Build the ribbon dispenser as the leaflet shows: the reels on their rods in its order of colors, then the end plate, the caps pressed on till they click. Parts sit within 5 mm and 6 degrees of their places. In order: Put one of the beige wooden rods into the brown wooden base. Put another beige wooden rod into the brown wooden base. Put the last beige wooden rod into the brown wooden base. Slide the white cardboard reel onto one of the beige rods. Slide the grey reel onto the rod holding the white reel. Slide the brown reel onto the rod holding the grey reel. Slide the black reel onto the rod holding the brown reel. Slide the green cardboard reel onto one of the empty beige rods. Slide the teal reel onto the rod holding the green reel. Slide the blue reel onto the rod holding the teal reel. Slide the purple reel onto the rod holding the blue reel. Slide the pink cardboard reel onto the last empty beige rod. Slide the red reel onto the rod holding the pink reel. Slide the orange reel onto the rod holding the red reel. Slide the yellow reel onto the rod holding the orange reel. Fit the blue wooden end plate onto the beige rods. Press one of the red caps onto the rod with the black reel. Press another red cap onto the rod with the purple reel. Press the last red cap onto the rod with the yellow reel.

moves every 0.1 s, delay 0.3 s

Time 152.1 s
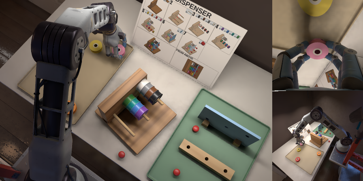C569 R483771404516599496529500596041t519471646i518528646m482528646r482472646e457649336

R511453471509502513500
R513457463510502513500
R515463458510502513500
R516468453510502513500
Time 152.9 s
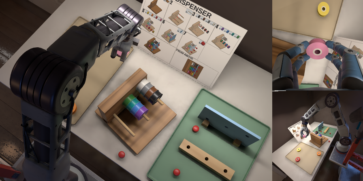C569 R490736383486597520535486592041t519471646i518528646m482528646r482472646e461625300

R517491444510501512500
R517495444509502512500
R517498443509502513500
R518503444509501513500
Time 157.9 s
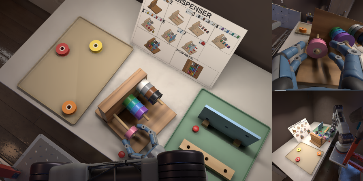C569 R502765307433512573569473567063t519460646i518539646m482539646r482460646e529664261

R503452502499492487500
R495449510498491485500
R486451519498490484500
R480456527499490485500
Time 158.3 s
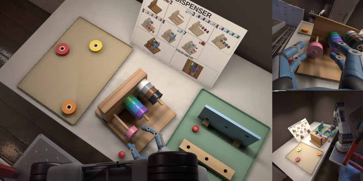C569 R506755303430519569562467572065t519459646i518541646m482540646r482459646e522654260

R475464534499490485500
R470470537499490485500
R467477540499491484500
R466482542499491485500
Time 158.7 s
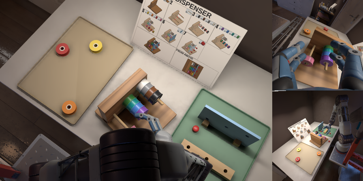C569 R501736310428537558543458580065t519459646i518541646m482540646r482459646e498633267

R465487543499491485500
R464492544499491485500
R463495544499491484500
R463498544499491484500
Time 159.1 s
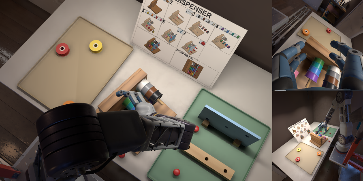C569 R488726325430554547521452585065t519459646i518541646m482540646r482459646e474621273

R463500544499491485500
R464503545499491485500
R464506544499490484500
R463508544499490484500
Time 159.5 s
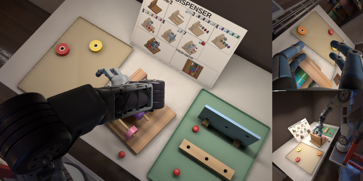C569 R473724343439570537498452588065t519459646i518541646m482540646r482459646e458618275

R463510544499491485500
R463512544499491485500
R463514543500491484500
R463517543500491484500
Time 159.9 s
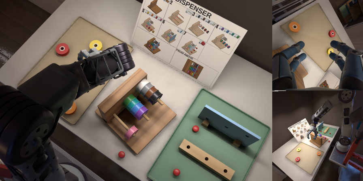C569 R456727363453585526472458586065t519459646i518541646m482540646r482459646e450618281

R463519542499491485500
R464522541499490485500
R465524539499490485500
R466527538499491485500
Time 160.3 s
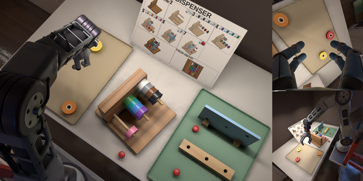C569 R443732378468593520454466582065t519459646i518541646m482540646r482459646e446620291

R467532535500491485500
R470536531500491485500
R476539525500491485500
R482537519500492487500
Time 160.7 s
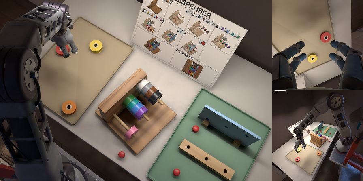C569 R428744396490598514436482575065t519459646i518541646m482540646r482459646e436629313

R489528511500494491500
R494519505500496495500
R498509502500498497500
hold
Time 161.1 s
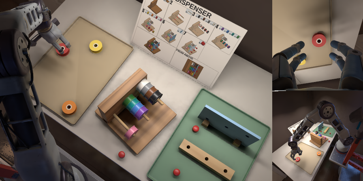C569 R419758405506599513426496567065t519459646i518541646m482540646r482459646e428637324

hold
hold
R502507501t500504500i500496500m500496500r500504500
R503515502t500505500i500495500m500495500r500505500
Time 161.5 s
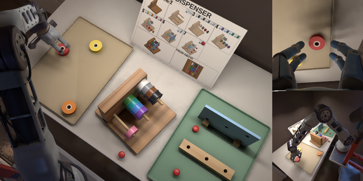C569 R418763407511598513423500564065t519459646i518541646m482540646r482459646e426641328

R504524502i500495500m500495500r500505500
R504527502t500505500i500495500m500495500r500505500
R503523502i500495500m500495500r500505500
R501514501t500504500i500495500m500495500r500505500
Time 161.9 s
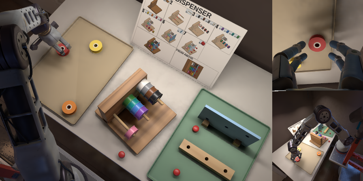C569 R419767407511599513423500564058t519463646i518537646m482537646r482463646e426642329

R500506500t500504500i500495500m500495500r500505500
Rt500504500i500495500m500495500r500505500
Rt500504500i500495500m500495500r500505500
Rt500499500i500500501m500499500r500501500
